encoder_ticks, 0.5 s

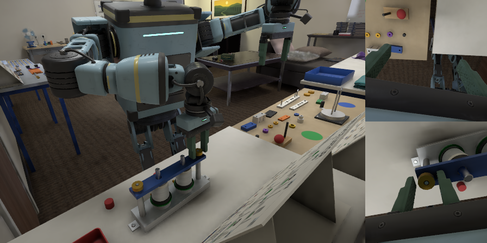R joints 95 25 -91 88 84 -86 -126, 492 -102 122, 0 0 -100, 17 -99 0, 36. L joints 125 60 -96 113 107 -99 54, 394 298 313, 0 0 -100, 0 -100 0, 110. Torso joints 504. Base. Camera 900 -379 462, -78 44 -45, 51 86 -4
3126,2330,1015,3053,3009,1067,613,36,3475,2730,956,3333,3270,919,2660,110,504,0,0,2048

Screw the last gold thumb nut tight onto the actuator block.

3125,2329,1015,3053,3009,1065,511,0,3475,2730,956,3333,3270,920,2660,110,504,0,0,2048
